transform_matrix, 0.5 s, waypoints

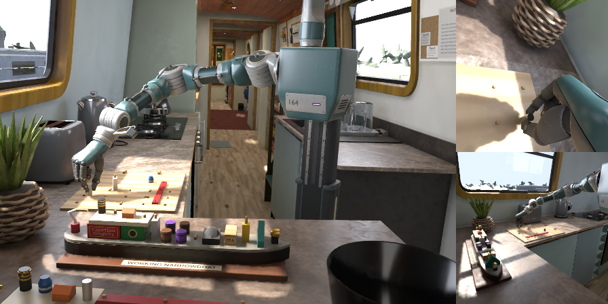R 543 -462 37, 5 0 -100, 100 1 5, 1, tips 15 35 124, 16 58 125, 6 44 71, -10 40 63, -21 39 56. Base. Camera 1281 546 419, -80 -56 -21, -57 82 4
matrix: -0.007 0.999 0.052 0.543 1.000 0.007 0.005 -0.462 0.004 0.052 -0.999 0.037; gripper: 0.001; thumb: 0.015 0.035 0.124; index: 0.016 0.058 0.125; middle: 0.006 0.044 0.071; ring: -0.010 0.040 0.063; little: -0.021 0.039 0.056
base: 0.000 0.000 0.000

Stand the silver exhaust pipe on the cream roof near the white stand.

matrix: -0.008 0.999 0.052 0.564 1.000 0.007 0.005 -0.407 0.004 0.052 -0.999 0.064; gripper: 0.000; thumb: 0.016 0.044 0.121; index: 0.017 0.049 0.122; middle: 0.006 0.044 0.065; ring: -0.010 0.041 0.058; little: -0.021 0.040 0.053
base: 0.000 0.000 0.001
